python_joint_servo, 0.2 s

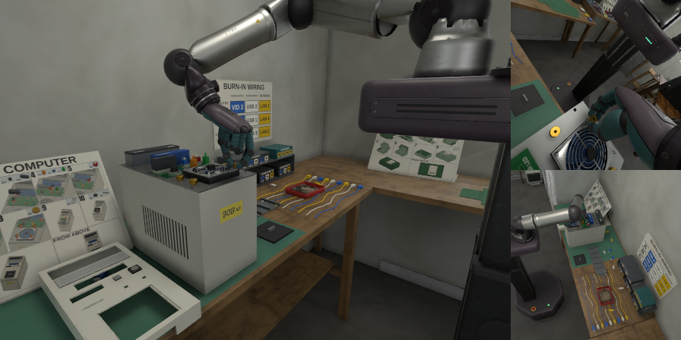R joints 11 75 62 88 132 -91 39, 409 170 272, 1 -1 -100, -91 -42 0, 7, tips 15 34 124, 24 56 125, 6 57 125, -10 43 56, -22 42 51. Torso joints 894. Base. Camera -26 614 422, 63 -73 -26, -76 -65 0
arm.servo_j([0.184, 1.312, 1.076, 1.540, 2.306, -1.590, 0.685])
arm.gripper.move(0.007)
arm.move_thumb(0.015, 0.034, 0.124)
arm.move_index(0.024, 0.056, 0.125)
arm.move_middle(0.006, 0.057, 0.125)
arm.move_ring(-0.010, 0.043, 0.056)
arm.move_little(-0.022, 0.042, 0.051)
torso.move(0.894)
base.move(0.000, 0.000, 0.000)

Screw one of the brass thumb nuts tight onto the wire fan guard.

arm.servo_j([0.322, 1.314, 1.091, 1.564, 2.465, -1.412, 1.009])
arm.gripper.move(0.000)
arm.move_thumb(0.019, 0.049, 0.119)
arm.move_index(0.022, 0.050, 0.123)
arm.move_middle(0.006, 0.053, 0.124)
arm.move_ring(-0.010, 0.044, 0.056)
torso.move(0.893)
